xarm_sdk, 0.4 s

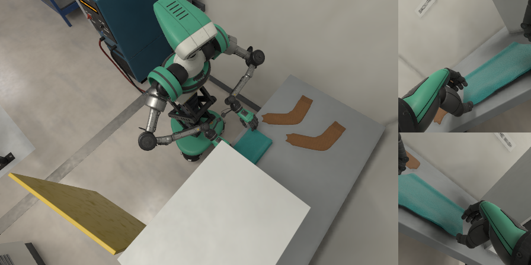R 488 -177 855, 46 0 -89, 89 0 46, 38, tips 15 20 124, 21 73 125, 4 73 125, -12 74 122, -28 76 110. L 489 37 853, 46 0 -89, -89 0 -46, 40, tips 15 -19 124, 21 -74 125, 4 -74 125, -12 -75 122, -28 -77 110. Base. Camera 636 -535 1993, -30 27 -91, 75 66 -5
right.set_servo_cartesian([487.8, -176.7, 854.5, 152.6, -0.3, 89.9])
right.set_gripper_position(333)
right.move_thumb(14.7, 20.5, 124.5)
right.move_index(21.1, 73.1, 125.2)
right.move_middle(3.8, 73.2, 125.4)
right.move_ring(-12.4, 73.9, 121.6)
right.move_little(-27.5, 75.6, 109.6)
left.set_servo_cartesian([489.0, 37.1, 853.3, -152.5, 0.0, -90.1])
left.set_gripper_position(351)
left.move_thumb(14.8, -19.5, 124.1)
left.move_index(21.3, -74.2, 124.8)
left.move_middle(3.9, -74.0, 124.9)
left.move_ring(-12.4, -75.1, 121.8)
left.move_little(-27.9, -76.8, 109.6)
base.move(0.0, 0.0, 0.0)

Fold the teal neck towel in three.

right.set_servo_cartesian([521.6, -177.1, 870.6, 168.2, 0.0, 89.7])
right.set_gripper_position(364)
right.move_thumb(14.8, 19.5, 124.5)
right.move_index(21.1, 75.0, 125.2)
right.move_middle(3.8, 75.1, 125.4)
right.move_ring(-12.4, 75.0, 121.6)
right.move_little(-27.5, 77.7, 109.6)
left.set_servo_cartesian([521.7, 36.0, 869.2, -168.2, 0.3, -90.1])
left.set_gripper_position(366)
left.move_thumb(14.9, -19.2, 124.1)
left.move_index(21.2, -75.3, 124.8)
left.move_middle(3.9, -74.1, 124.8)
left.move_ring(-12.4, -75.1, 121.7)
left.move_little(-27.9, -77.9, 109.5)
